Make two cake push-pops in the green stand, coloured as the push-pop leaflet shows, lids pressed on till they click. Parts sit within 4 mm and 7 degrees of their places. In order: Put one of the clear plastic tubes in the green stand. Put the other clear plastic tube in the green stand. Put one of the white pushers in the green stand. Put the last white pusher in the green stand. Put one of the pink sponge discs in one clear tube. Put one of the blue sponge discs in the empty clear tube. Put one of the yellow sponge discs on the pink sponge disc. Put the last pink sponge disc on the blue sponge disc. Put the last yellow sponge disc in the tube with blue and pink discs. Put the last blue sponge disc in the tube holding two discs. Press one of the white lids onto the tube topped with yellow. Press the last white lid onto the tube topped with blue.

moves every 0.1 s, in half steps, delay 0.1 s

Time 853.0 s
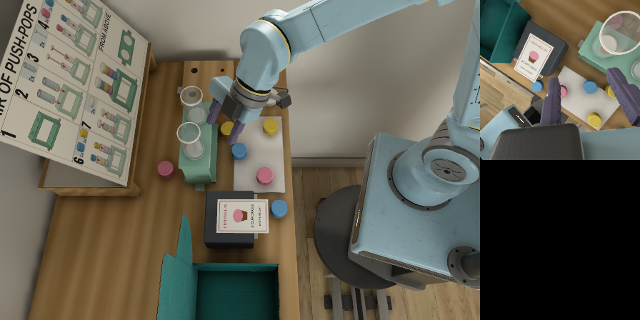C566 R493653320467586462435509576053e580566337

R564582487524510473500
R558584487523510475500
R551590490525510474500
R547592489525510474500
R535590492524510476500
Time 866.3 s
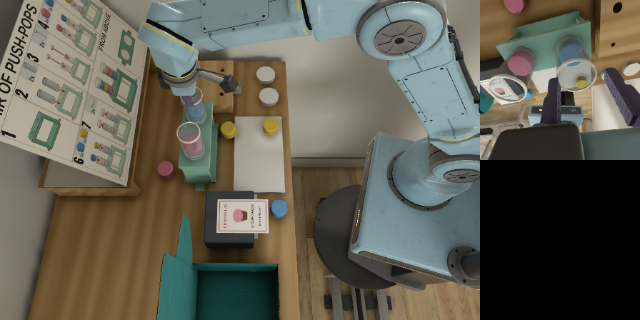C566 R469654345500600502501498600050e547582333

R521474496
R553484501498500499503
R579508509
R587538512
R581564513497500500500
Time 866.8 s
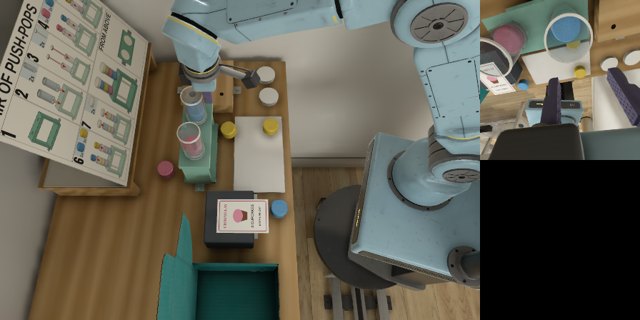C566 R484655347500600501501499600053e559574332

R573580511
R573586511
R571584507
R568586508
R563584507
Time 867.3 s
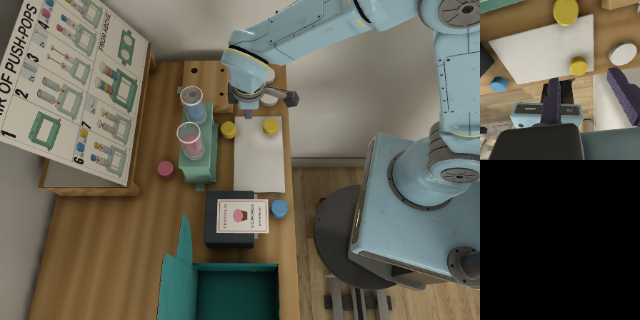C566 R503678349500600500501500600053e563572335

R562582505
R549564503
R534542502
R517520501
hold
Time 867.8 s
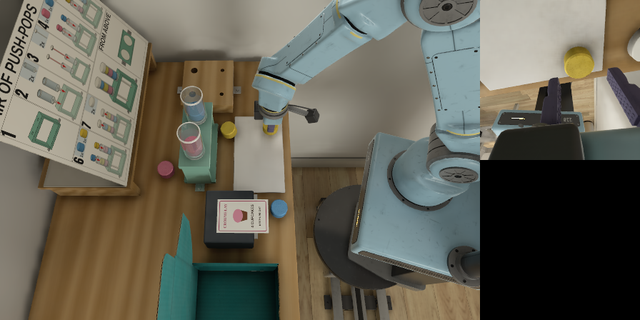C566 R514692350500600500501500600053e560574337

hold
hold
hold
R499512502
R499524502
R500530503
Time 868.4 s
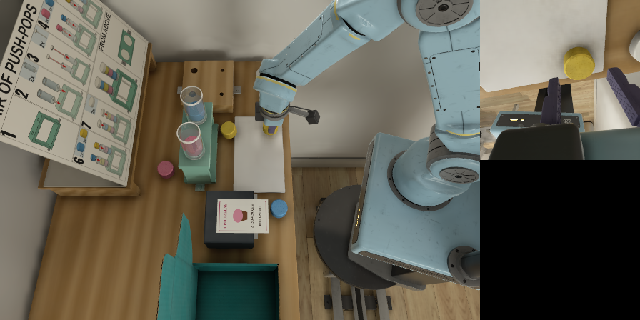C566 R514695350500600500501500600053e558576338

R502528504
R501526506
R499524504
R499514502
R500504500
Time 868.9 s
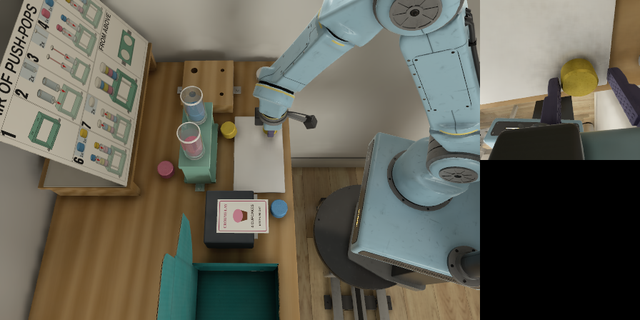C566 R514701351500600500501500600053e553579340

hold
R500500500500500500484
hold
hold
R499500502
R499500502500500500495
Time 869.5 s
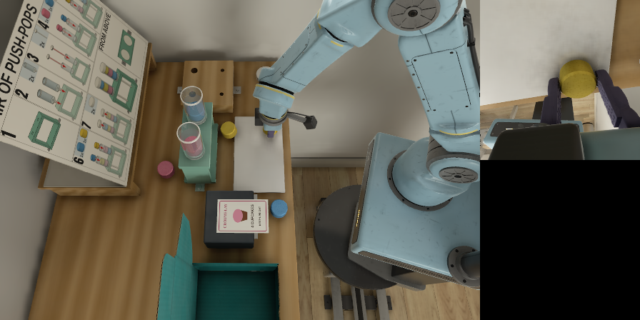C566 R514701351500600500501500600039e553579340

hold
R500500500500500500507
hold
hold
hold
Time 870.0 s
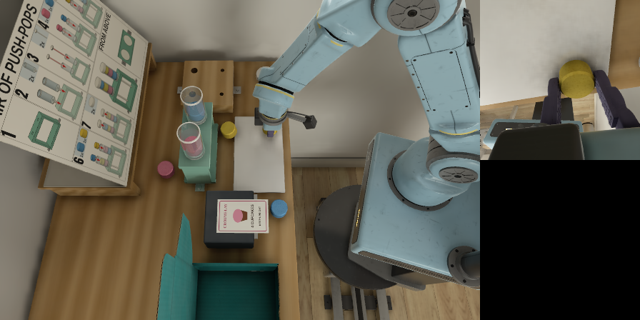C566 R514701351500600500501500600038e553579340

hold
R498484499
R494466495
R480444487
R468430480
R459420475
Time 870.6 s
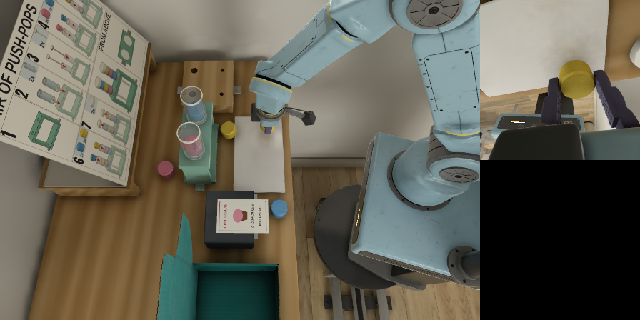C566 R510690349500600500501500600038e559575336

R455416473
R451416472
R451418472
R448418472
R448420472
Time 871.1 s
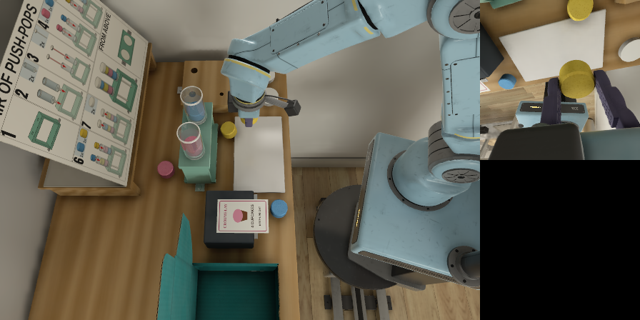C566 R497667341500600500501500600038e564571330

R447422471
R444426468
R437434463
R432448457
R426470452
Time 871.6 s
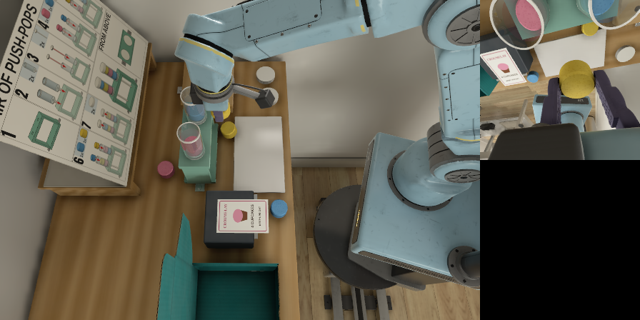C566 R481648332500600500501500600038e559573327

R429494452
R444510461
R466514476
R484508488
hold
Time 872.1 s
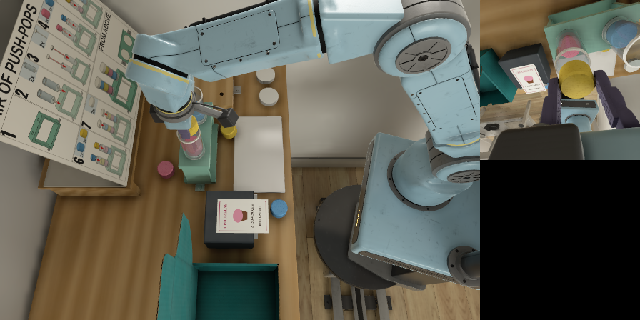C566 R469649323500600500501500600038e548580324

hold
hold
R502512501502500497500
R503524502504500495500
R502528501
R500524500501500498512
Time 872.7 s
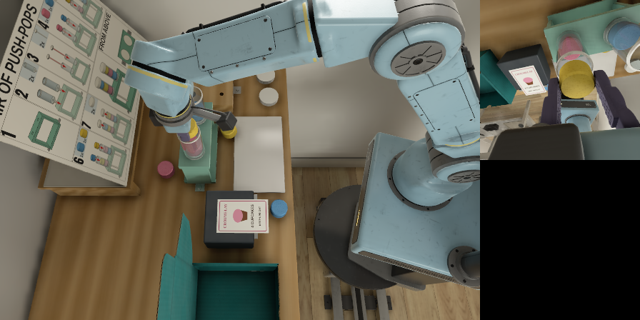C566 R469652323502600501501499600038e547581324

R500514500
hold
hold
hold
hold
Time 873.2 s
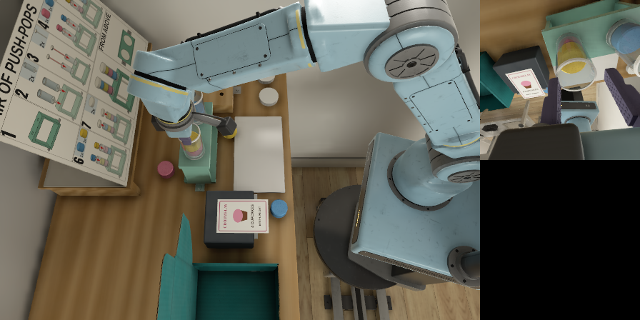C566 R469655323503600502501498600050e546582324

R495484496502502501500
R485472493503504500500
R459474491505510497500
R433494491508516496500
R430534488508514496500
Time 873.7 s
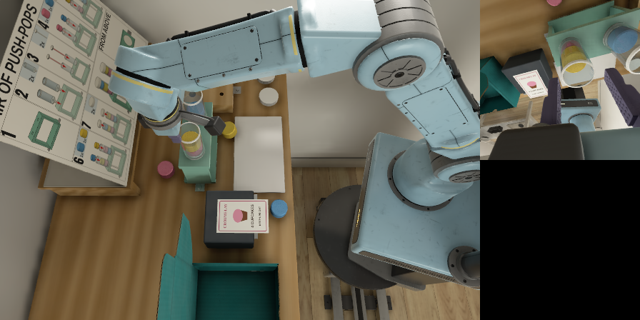C566 R461650321504600505508494600050e539588321

R443572491505512497500
R459596493504508498500
R475602496
R485600493
R488604493
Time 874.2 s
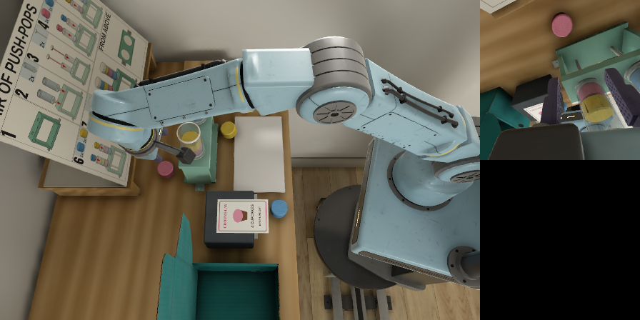C566 R451674319507599508514491599050e526602318

R489602494
R491594498
R490572503502500501500
R493546505
R498520503502498501500
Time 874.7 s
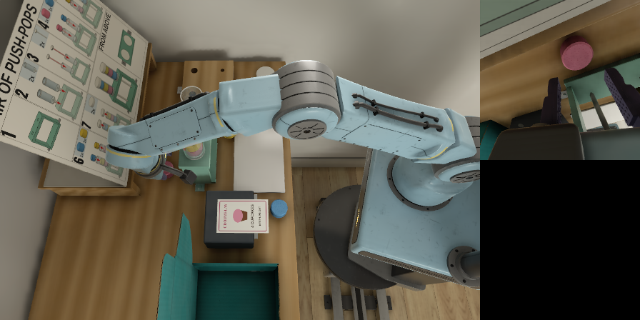C566 R448695319506599509514490599050e520612318

hold
hold
hold
hold
R496514502
R492528507502500501500
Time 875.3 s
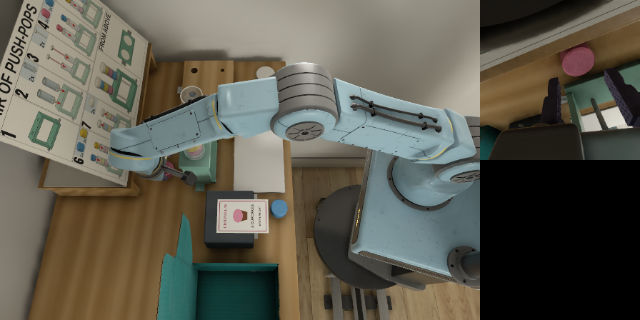C566 R448697319506599509513490599050e519613318

R491536511503498502500
R496528512
R498516509502498501500
R498506503
hold
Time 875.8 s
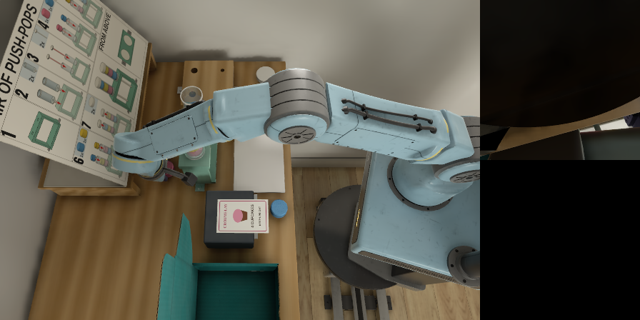C566 R447703322505599511512488599050e518617319

hold
R500500500500500500487
hold
R502500501
hold
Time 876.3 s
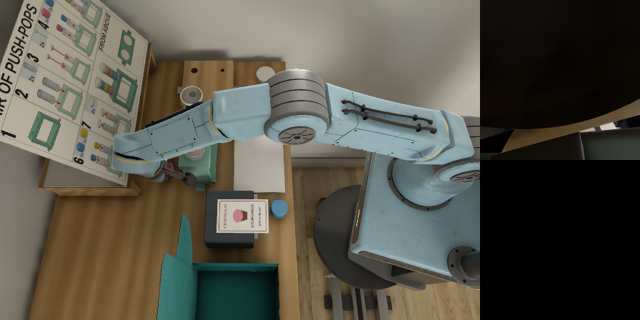C566 R447703321505599511512488599040e518617319

R500500500500500500494
hold
hold
R500500500500500500507
hold
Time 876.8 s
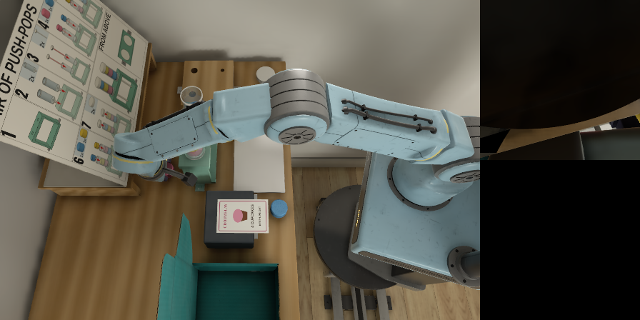C566 R447703321505599511512488599038e518617319

hold
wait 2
R503486492500502497500
R507470485
R510454477501502496500
R511444476
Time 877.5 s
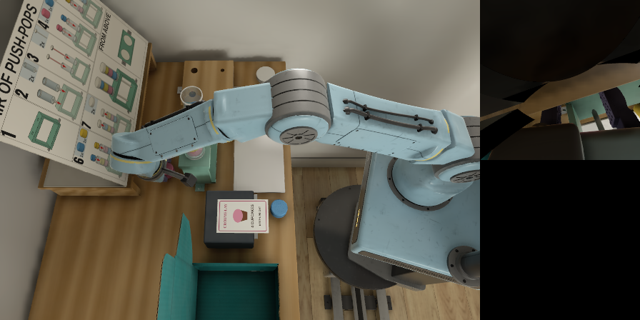C566 R448699319506599511513488599039e519614317

R507434488500500497500
R505422507498500499500
R504414524496500499500
R505406529494500501500
R507404533496500502500
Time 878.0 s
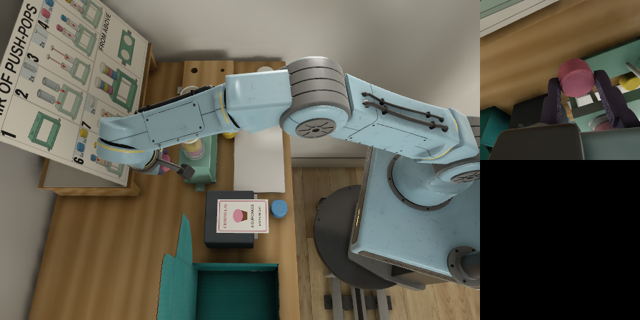C566 R449678320508599509513490599039e525604319

R511408534496498502500
R516410541493498502500
R524416544493500502500
R532420550493500502500
R544432555492500504500
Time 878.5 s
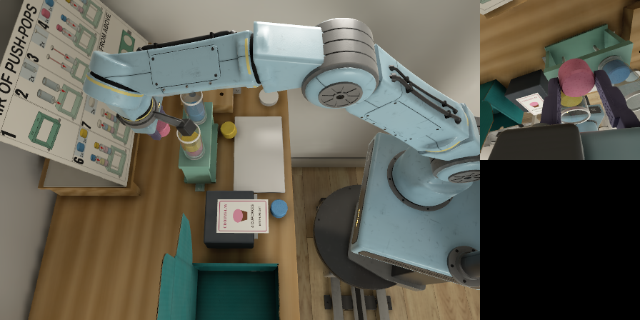C566 R454654331505600504512495599039e534594326

R555460559493500502500
R560488557494500501500
R548506543
R533512526
R517510511
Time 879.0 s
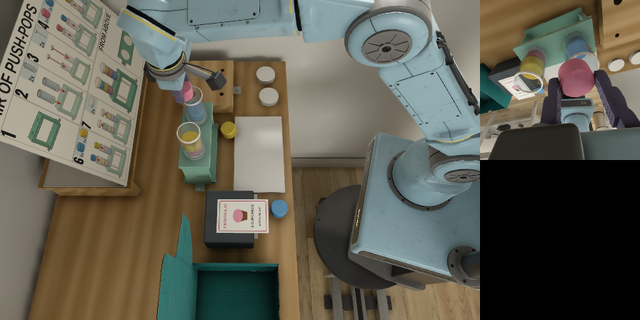C566 R467648344503600499512500599039e545583332

hold
hold
hold
R500504500506500499500
R499508502510498500500
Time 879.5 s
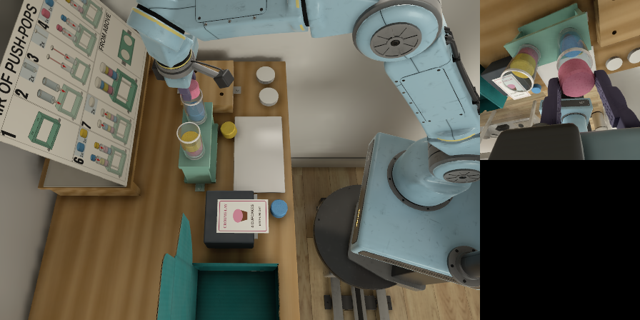C566 R469649345503600501512499599039e546583332

R499512502514498501500
R502516504516500500500
R502518501511500499500
R500520500506500499511
R500514500
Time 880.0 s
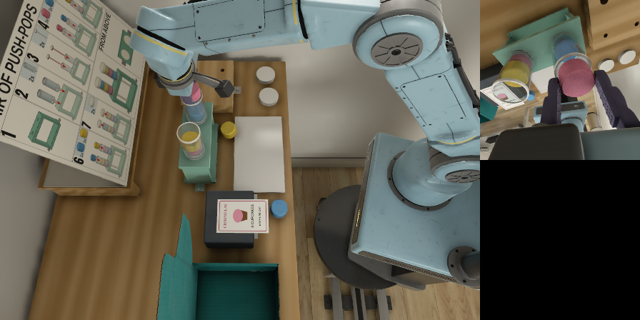C566 R469653346504599511511488599040e545583329

hold
hold
R500500500
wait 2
R505488497499498502500
R515476497496496502503
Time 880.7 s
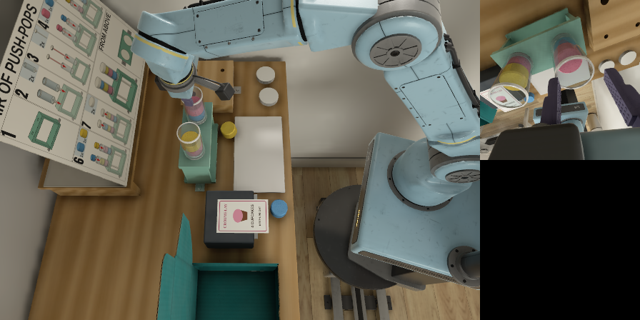C566 R469654346503599511511488599050e546582329

R543478501493486505500
R566492506489478507500
R571524513487474510500
R563558517487472510500
R554582519489472511500
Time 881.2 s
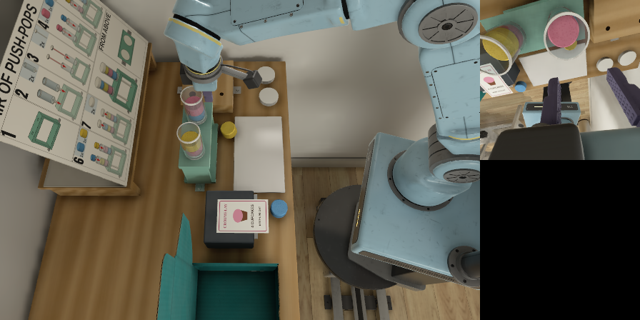C566 R482654347496600503494497600053e560573333

R545588517489474511500
R530592513490474513500
R518598509491476511500
R502596501493480509500
R488590496494482511500
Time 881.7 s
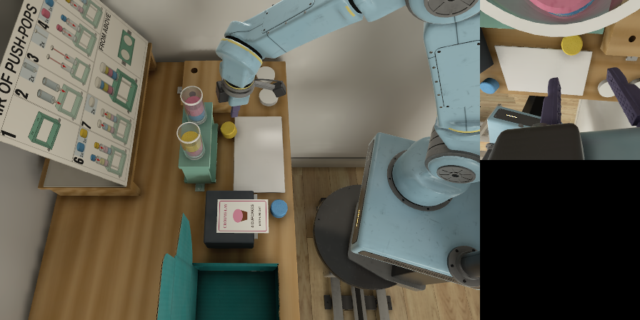C566 R491679351486599491471504596053e558577344

R482568494497488508500
R482542494498494503500
R488520496
hold
hold
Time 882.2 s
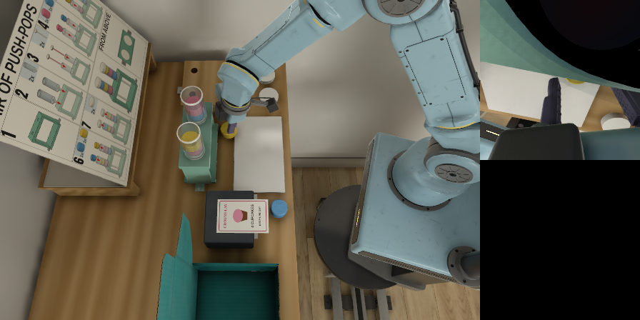C566 R488692349483598487463506593053e551582349

hold
R502510497500500497500
R504518495501500493500
R501526498499500492500
R499530502
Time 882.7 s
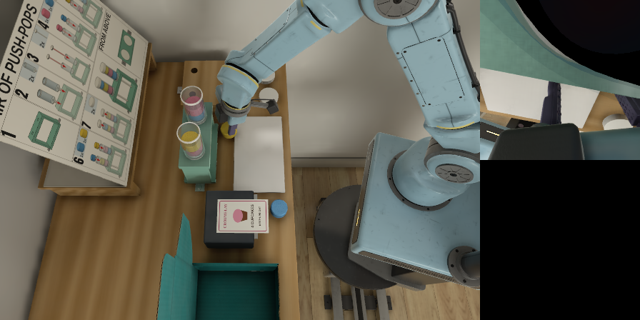C566 R488695349486598487463507593053e549584349

R499532504500500497500
R499526502
R500514500
hold
hold
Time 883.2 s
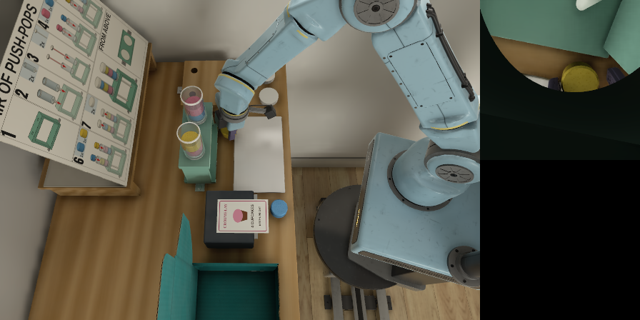C566 R488701349488598487463508593053e546588350

R499500502500500500484
hold
hold
hold
R500500500500500500494
